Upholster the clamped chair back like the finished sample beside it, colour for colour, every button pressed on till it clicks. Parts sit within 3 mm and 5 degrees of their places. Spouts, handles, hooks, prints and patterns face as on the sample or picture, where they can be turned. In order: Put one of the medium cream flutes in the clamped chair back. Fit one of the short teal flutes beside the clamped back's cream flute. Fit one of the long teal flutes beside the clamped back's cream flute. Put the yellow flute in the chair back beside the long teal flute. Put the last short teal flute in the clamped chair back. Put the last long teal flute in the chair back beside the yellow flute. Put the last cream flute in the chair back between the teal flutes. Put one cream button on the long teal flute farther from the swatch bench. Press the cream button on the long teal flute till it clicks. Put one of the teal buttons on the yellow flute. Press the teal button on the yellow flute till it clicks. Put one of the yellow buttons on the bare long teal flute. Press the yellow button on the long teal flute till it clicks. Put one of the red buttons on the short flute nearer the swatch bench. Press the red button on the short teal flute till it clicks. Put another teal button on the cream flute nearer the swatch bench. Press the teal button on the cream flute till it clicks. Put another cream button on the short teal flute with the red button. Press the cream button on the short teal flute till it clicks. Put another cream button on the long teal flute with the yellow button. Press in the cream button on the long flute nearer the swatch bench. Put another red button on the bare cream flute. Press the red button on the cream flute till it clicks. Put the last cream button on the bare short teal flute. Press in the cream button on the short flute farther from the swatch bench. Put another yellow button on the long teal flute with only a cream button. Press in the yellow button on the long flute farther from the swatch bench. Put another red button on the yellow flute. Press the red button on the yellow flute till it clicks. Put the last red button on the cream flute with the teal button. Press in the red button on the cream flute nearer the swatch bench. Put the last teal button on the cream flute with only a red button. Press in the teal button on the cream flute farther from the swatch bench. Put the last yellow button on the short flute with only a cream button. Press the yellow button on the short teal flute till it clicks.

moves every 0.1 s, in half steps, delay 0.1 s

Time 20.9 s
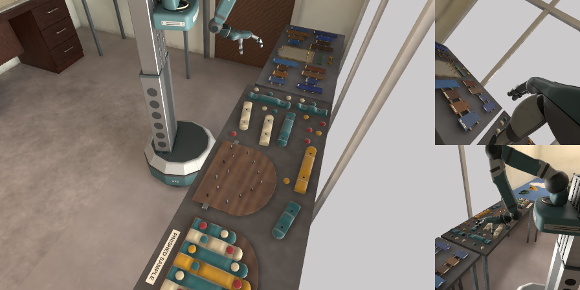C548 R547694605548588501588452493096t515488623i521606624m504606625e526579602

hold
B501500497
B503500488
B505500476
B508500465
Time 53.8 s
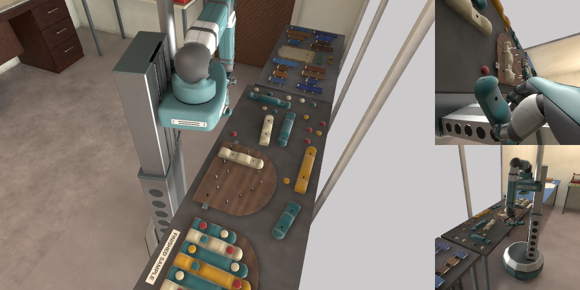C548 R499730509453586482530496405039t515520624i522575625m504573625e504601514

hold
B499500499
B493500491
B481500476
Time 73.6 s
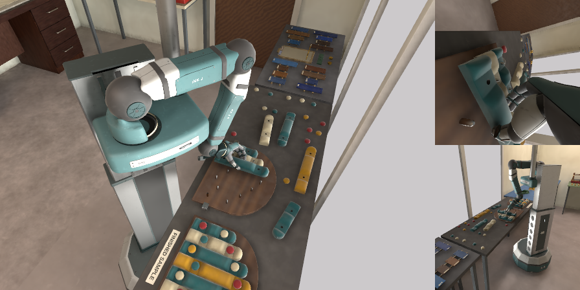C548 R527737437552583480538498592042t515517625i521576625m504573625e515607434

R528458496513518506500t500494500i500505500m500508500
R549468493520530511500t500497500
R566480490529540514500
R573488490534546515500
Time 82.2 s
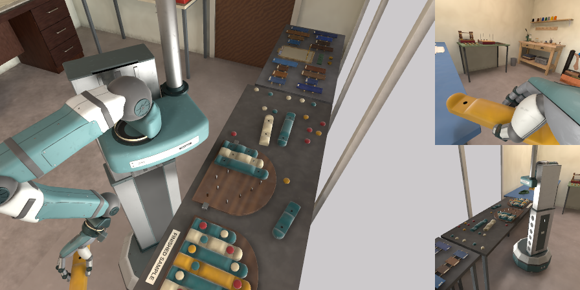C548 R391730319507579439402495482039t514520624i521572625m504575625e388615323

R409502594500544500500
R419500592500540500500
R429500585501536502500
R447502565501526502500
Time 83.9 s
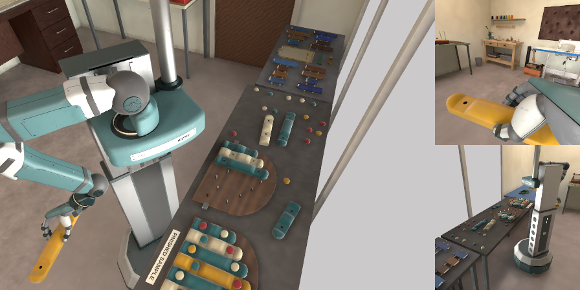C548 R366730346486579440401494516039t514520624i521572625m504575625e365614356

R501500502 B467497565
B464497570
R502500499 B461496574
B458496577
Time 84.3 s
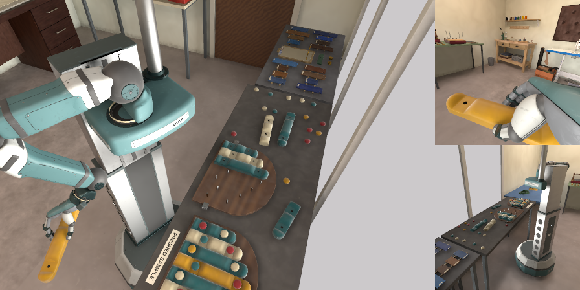C548 R369730347496579439400495500039t514520624i521572625m504575625e365615356

B456495579
Rt502519496 B454495582
B452494583
B451494583
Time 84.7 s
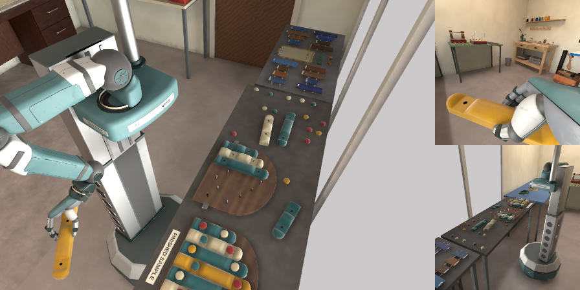C548 R372730349510579440403495477039t514520624i521572625m504575625e367615357

B450494583
B449494582
B450494581
B450494580
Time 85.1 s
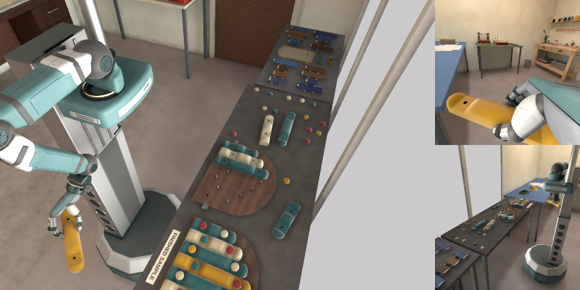C548 R375730352525579444412495452039t515520624i521572625m504575625e368615358

B451495578
B452495576
B454495574
B455495572
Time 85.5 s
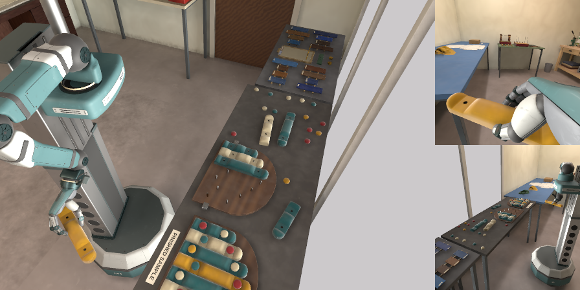C548 R376730355539579452427495432039t515520624i521572625m504575625e368615360

B457496567
B460496562
B464496557
R502500499 B467497552
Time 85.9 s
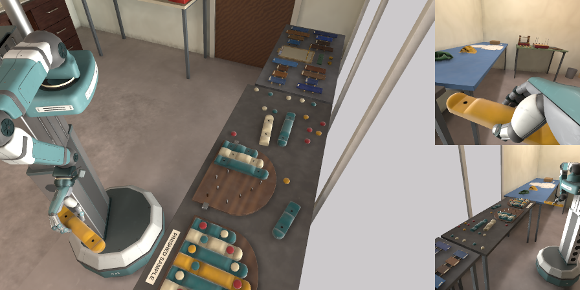C548 R377730359548579462444495417039t515520624i521572625m504575625e368615361

B469497544
B473498538
B477498531
R500500500 B481498525
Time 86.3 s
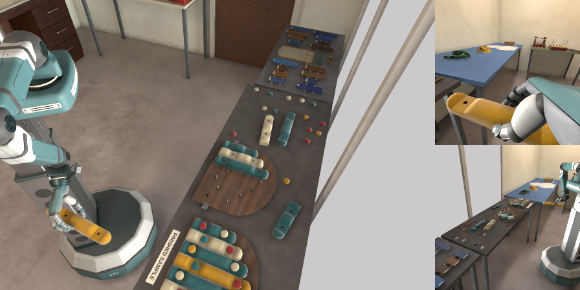C548 R377730361554579471458495409039t515520624i521572625m504575625e368615362

B485499519
B489499513
B494499508
hold
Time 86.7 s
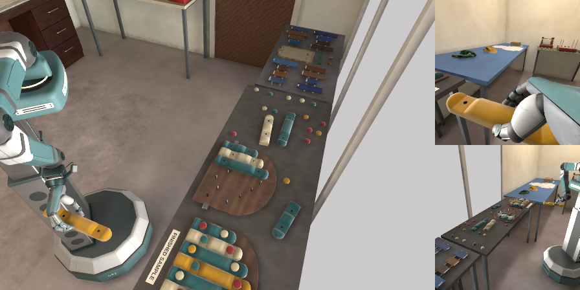C548 R376730362556579475465495407039t515520624i521572625m504575625e367615362

B504499501
B510499503
B517499506
B524499509
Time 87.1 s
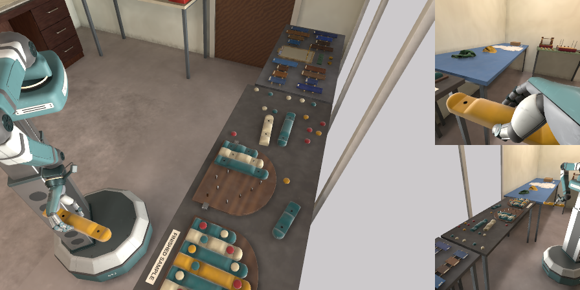C548 R376730362555579474464495407039t515520624i521572625m504575625e367615362

Rm501491497 B530500512
B536500514
B543501514
B548501513
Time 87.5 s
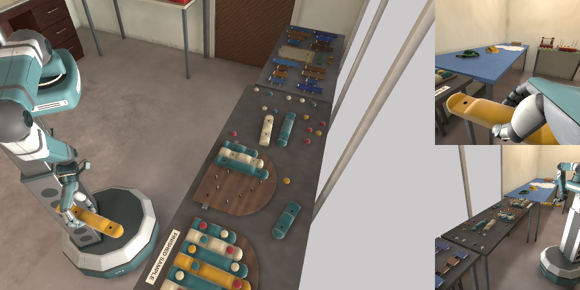C548 R388730366555579474463495407039t515520624i521572625m504575625e378615367

B553502512
B558502510
B562502508
B565502506
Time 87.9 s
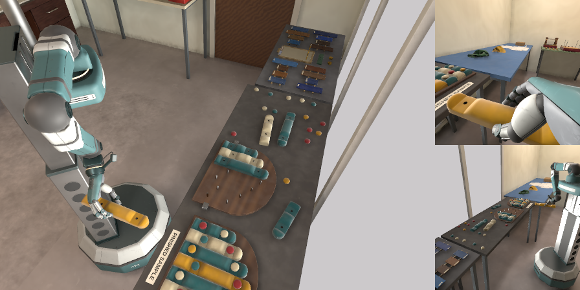C548 R410730376556579474465495407039t515520624i521572625m505575625e400615376

B568502506
B570503504
B571503502
B572502499
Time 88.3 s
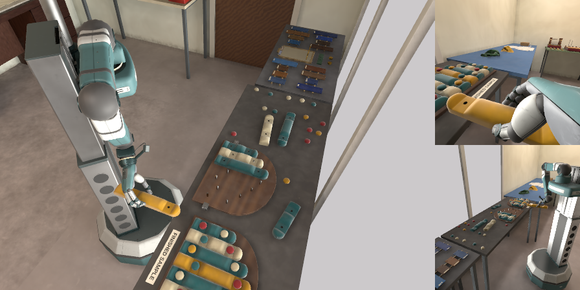C548 R438730388556579475466495406039t515520624i521572625m505575625e428615388

B573502497
B572502498
B570502498
B568501497
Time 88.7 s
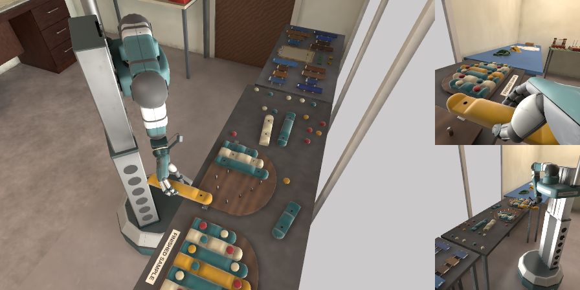C548 R467730401556579475466494406039t515520624i521572625m505575625e458615401

B565501496
B562501497
B558501498
B554501498
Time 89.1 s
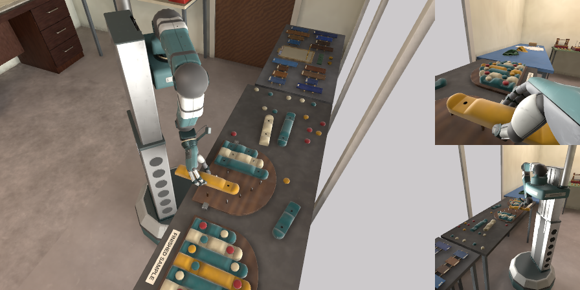C548 R493730412556579475466494406039t515520624i521572625m505575625e484615412

B548501498
B543501497
B537501496
B531500496
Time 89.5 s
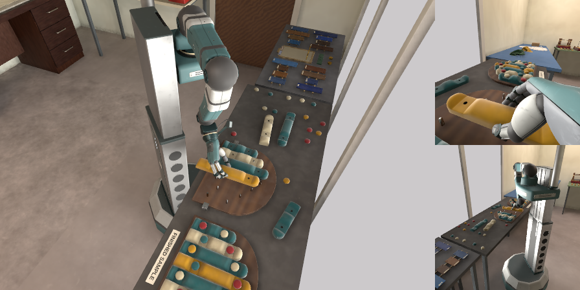C548 R513730421556579475466494406039t515520624i521572625m505575625e504615421

B524500496
B518500497
B511500498
hold
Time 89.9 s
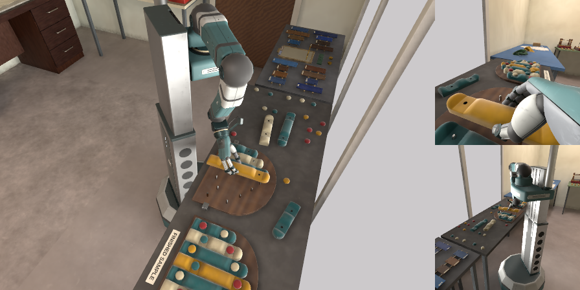C548 R523730425556579475466494406039t515520624i521572625m505575625e514615426

hold
hold
hold
hold
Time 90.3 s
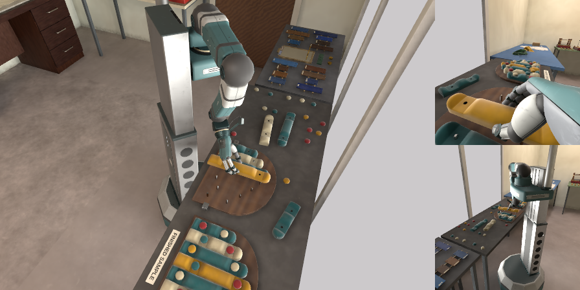C548 R523730425556579475465495406039t515520624i521572625m505575625e514615426

hold
hold
hold
R507508496503504494500
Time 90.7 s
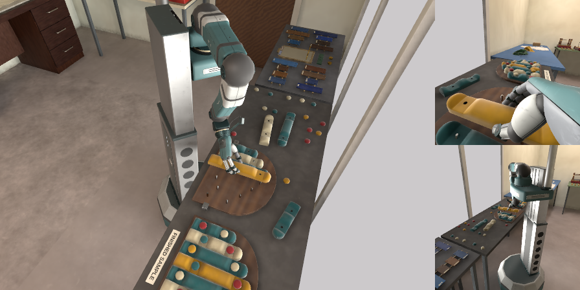C548 R524730426556579475466495406039t515520624i521572625m505575625e515615426

R511518491505506488500
R508522493
R503522498
R500518500
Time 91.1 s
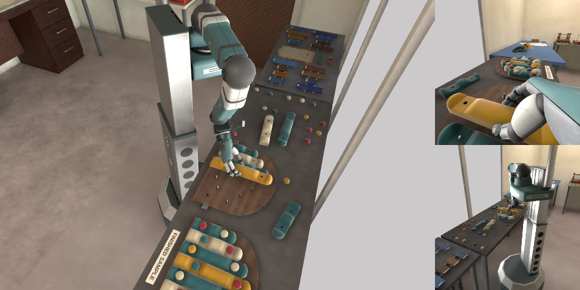C548 R526733424559577475463498407039t515520624i521572625m505575625e516617426

R500514500
R498514501
R500514500
R500508500
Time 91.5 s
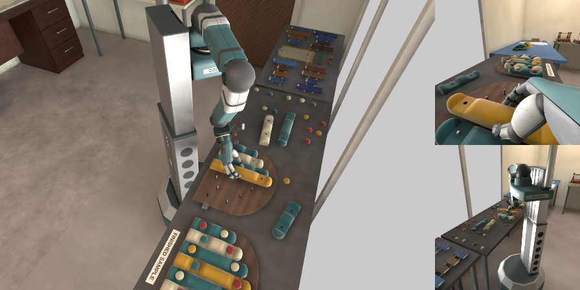C548 R526737425559577475463498407039t515520624i521572625m505575625e516621427

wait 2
Rt500509499i500495499m500495499
Rt499500500i500499500m500499500
Rt500498500i500502500m500502500
Rt500496500i500504500m500504500
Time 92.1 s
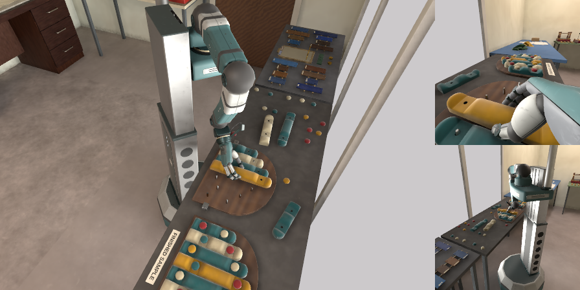C548 R526738424559577475463498407040t515519625i521573625m504575625e516622427

Rt500496500
hold
Rt500495500m500499500
Rt499494500
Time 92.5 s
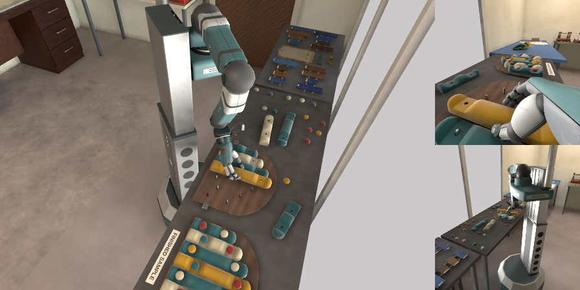C548 R526738424559577475463498407044t516519624i521577625m504579625e516622427

R500492500t499488500i500506500m500504500
R500478500t499487500
R506468487t499489500
R518462462501496502500t500499500
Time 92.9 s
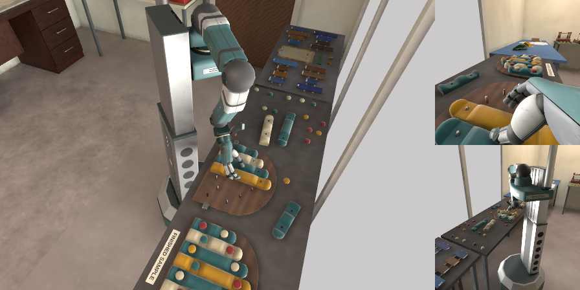C548 R526736425559577475463498407056t515510624i521581625m504581625e516620426

R531470434501492506500t500503500
R545486405502490511500t500504500
R553496387502488512500t500503500
R553498380502488512500
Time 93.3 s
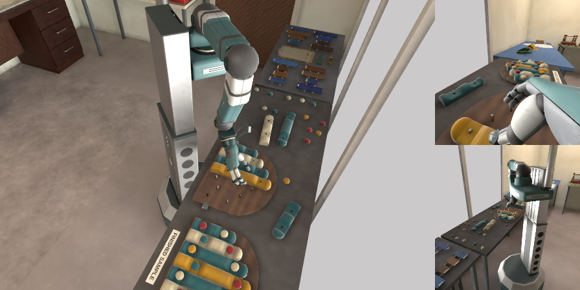C548 R532730411557579478468498405059t515509624i521582625m504583625e517607427

R551498381502490511500
R550498382502490511500
R548496383502490512500
R547498381502490512500
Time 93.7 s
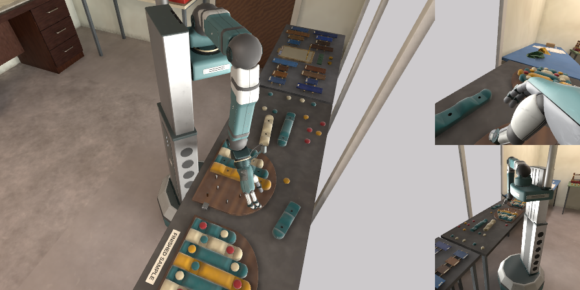C548 R544731385551584484476497403057t515510624i521583625m504583625e519601428

R547498381500490512500
R546498379500490512500
R543500386502492511500
R540500392501492509500
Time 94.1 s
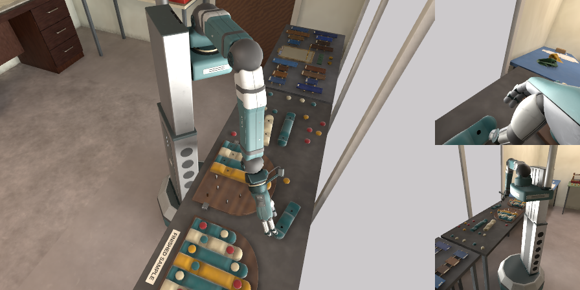C548 R555730359545589489484496401057t515510624i521583625m504583625e519606428

R533500412500492507500
R522500441500496504500
R509502467499498503500
R502502487
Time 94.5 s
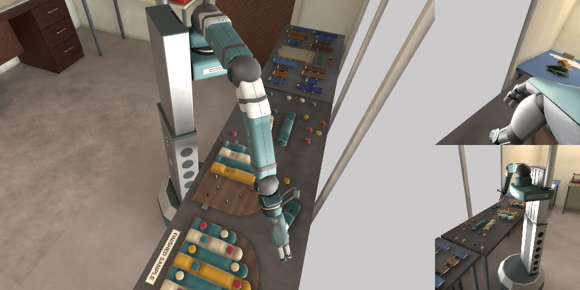C548 R562730340540591493489497401057t515510624i521583625m504583625e520618428

hold
hold
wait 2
R497500499
hold
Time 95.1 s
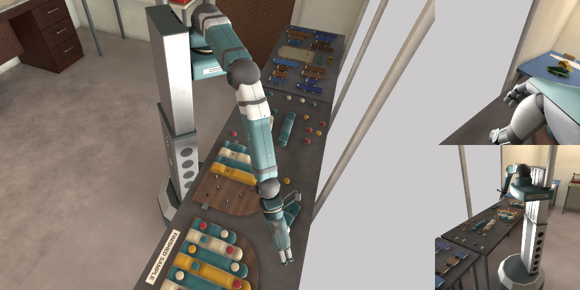C548 R562730339540592492490496401057t515510624i521583625m504583625e520620428

hold
hold
B498500501
B494500506
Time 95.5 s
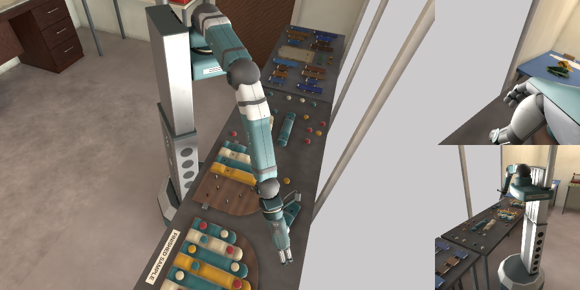C548 R562731339539592492490496401057t515510624i521583625m504583625e519620428

B487500513
B479500521
R500498500 B472499528
B466499536
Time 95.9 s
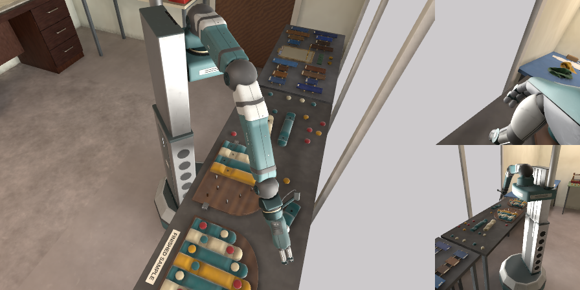C548 R563731340540592494494496400057t515510624i521583625m504583625e517620427

B460498540
R500500500 B454498545
B449498549
B444497553
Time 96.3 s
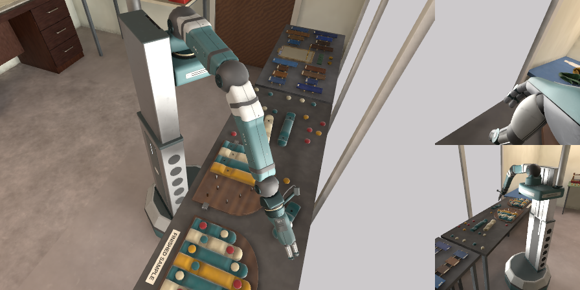C548 R567730344540592499507496400057t515510624i521583625m504583625e510620425

B439497559
B436496562
R500500500 B433496565
B431495567
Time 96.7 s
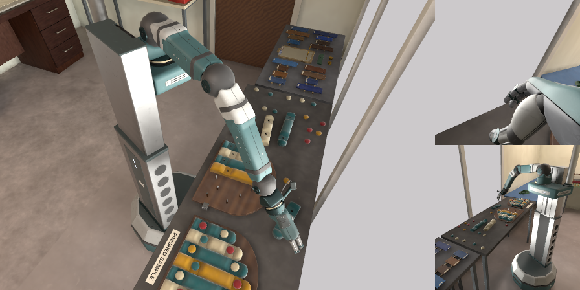C548 R570730351540591506525496403057t515510624i521583625m504583625e500620420

B429495568
B428495568
B428495567
B429495568
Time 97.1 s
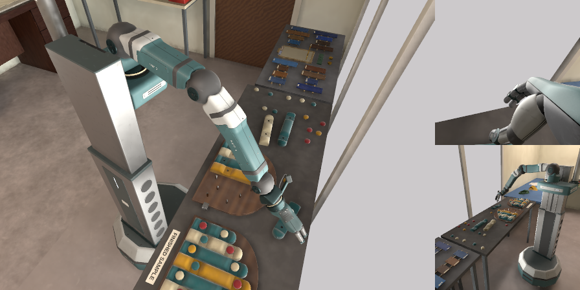C548 R572730359538591515545496411057t515510624i521583625m504583625e490620412

B430495567
B431495565
B434496561
B437496558
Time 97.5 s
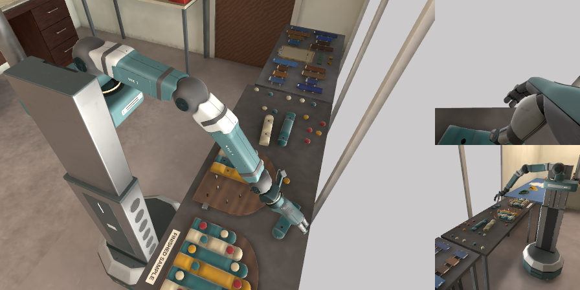C548 R573730367534591522562496422057t515510624i521583625m504583625e481620402

B441496556
B446497552
B451497546
B456498542
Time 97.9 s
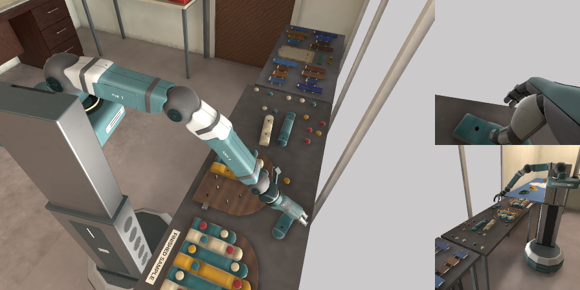C548 R572730373530591528574496433057t515510624i521583625m504583625e476620392

R501502502 B462498536
B468498529
R500500500 B475499523
B482499515
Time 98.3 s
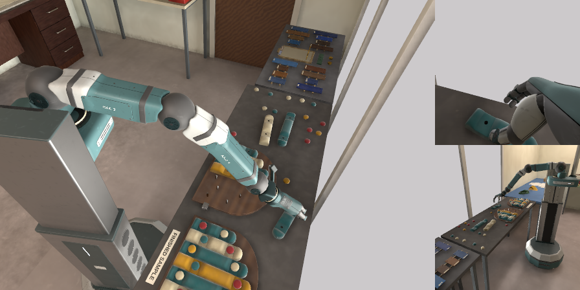C548 R571731377526591531581496442057t515510624i521583625m504583625e473621385

B489499510
R500500500
hold
hold
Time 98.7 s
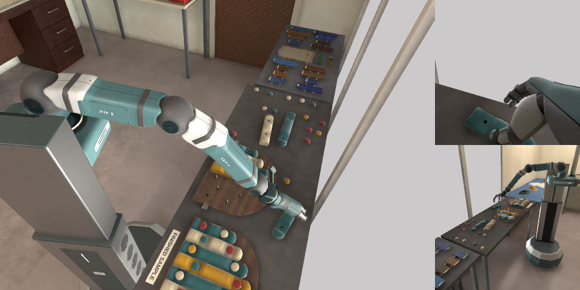C548 R571730376526592531582496443057t515510624i521583625m504583625e472620382

hold
hold
hold
hold
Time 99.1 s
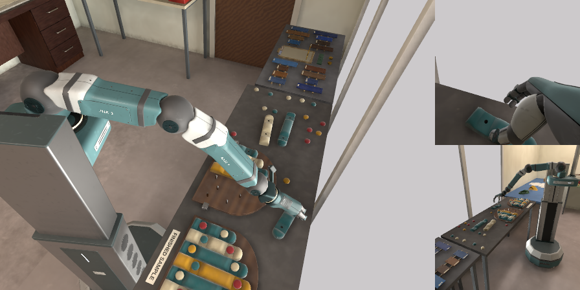C548 R571731377526592531582496443057t515510624i521583625m504583625e472621382

hold
hold
R497510495 B500500500
R496522489500502500500
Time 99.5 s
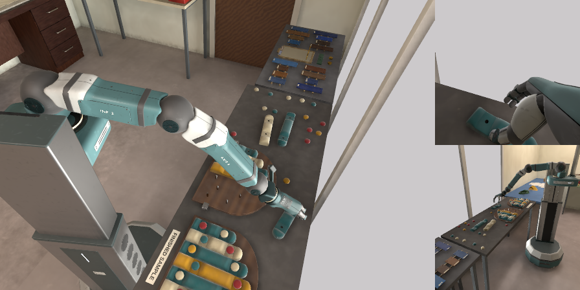C548 R571731377526592531582496444057t515510624i521583625m504583625e472621382

R494536485
R495548487500502500500
R495548491
R498540497
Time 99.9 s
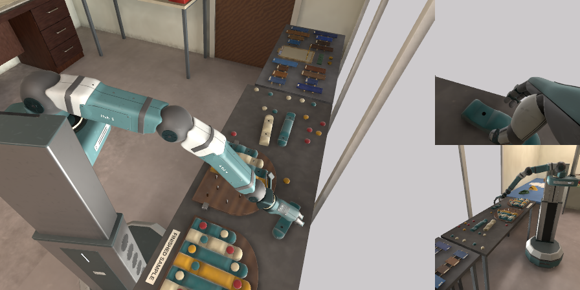C548 R570739375526592531582496442057t515510624i521583625m504583625e471628381

R499530498
R500524500t500506500i500494500m500494500
R500514500t500512500i500488500m500488500
R500506500t500512500i500488500m500488500
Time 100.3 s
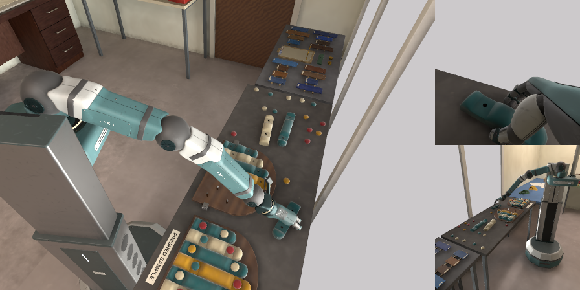C548 R570746374526592531582496442051t515513624i521579626m504580625e469637381

Rt500510500i500495500m500495500
R498502501t500503499m500500499
Rt501510498i499494498m500497498
Rt501516496i499489497m500494498
R500500500t501517496i499488497
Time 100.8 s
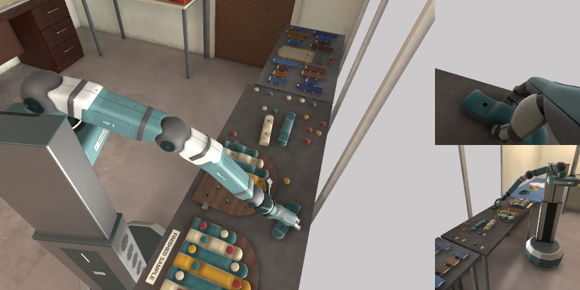C548 R570746374526592531582496442041t515518624i521574625m504575625e469638381

Rt501518497i500487498m500493499
hold
hold
hold
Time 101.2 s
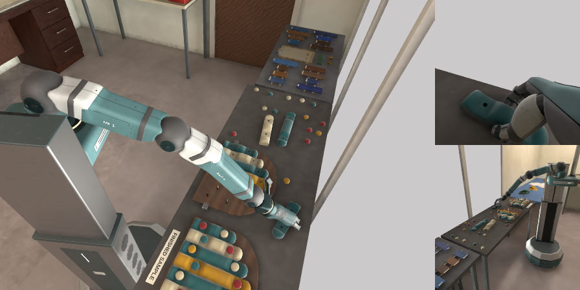C548 R570746374526592530582496442040t515518624i522573625m504574625e469638381

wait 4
R498484501
R498464501
R497434502498496504500
R486416503492490509500
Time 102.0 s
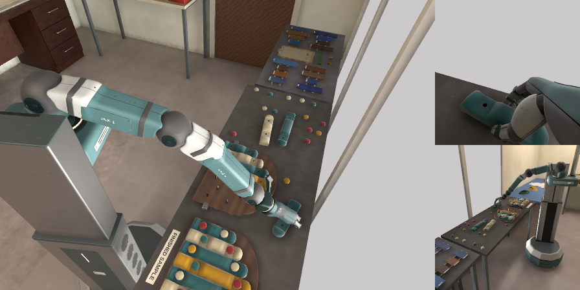C548 R570741375526592530582496443040t515518624i522573626m504574625e470633381

R470424508483476519500
R453446511475464528500
R446462510472456532500
R443472509472452532500
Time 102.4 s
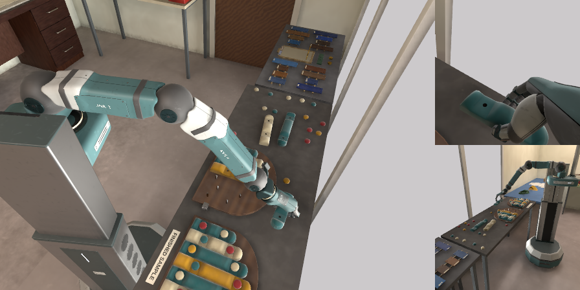C548 R561727376506598520592502460040t515518624i522573626m504574625e473611381

R443478509474452531500
R440482509477450532500
R439486507479448533500
R441488506481448532500
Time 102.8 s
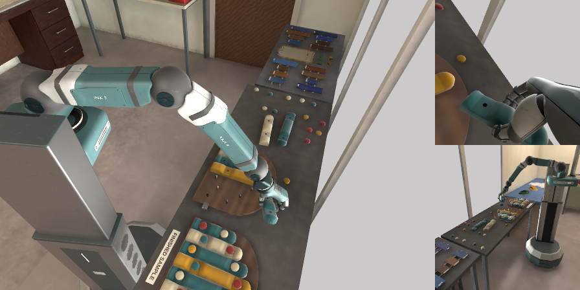C548 R548722376481598498598519493040t515518624i522573626m504574625e472600383

R443488505485448530500
R442492503487446530500
R444494502490444531500
R444496502492444530500
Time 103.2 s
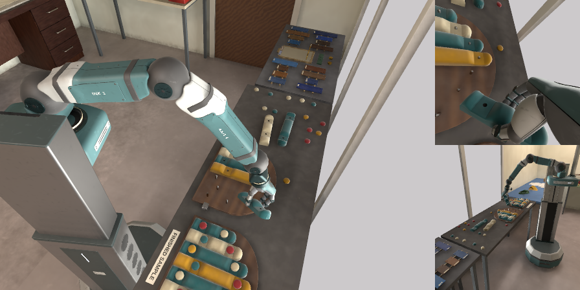C548 R535720376465591476587541527040t515518624i522573626m504574625e471595384

R445496501494444529500
R445496501497446527500
R448498502500446528500
R450502501503444529500
